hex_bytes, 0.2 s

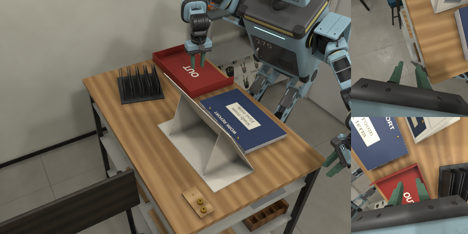R 99 843 1301, 1 100 0, -95 1 -31, 33. L 532 915 757, -35 94 2, 2 -1 100, 33. Base. Camera 1020, 0 66 75, 100 0 0

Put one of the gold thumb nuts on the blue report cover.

800800800800800800B30800800800800800800B3A7E795B764
